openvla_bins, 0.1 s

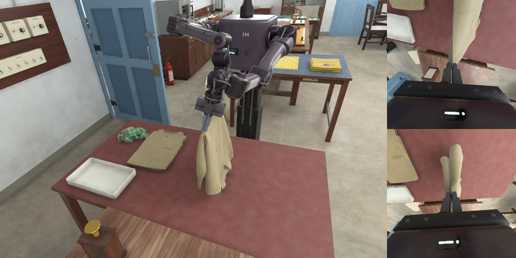R 121 -124 1117, -2 94 34, 93 14 -33, 4. L 46 -3 946, -22 89 40, 93 32 -20, 3. Base. Camera 932, -7 -83 -55

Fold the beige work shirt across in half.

123 125 133 125 129 129 0 123 125 134 127 126 130 0 128 128 128
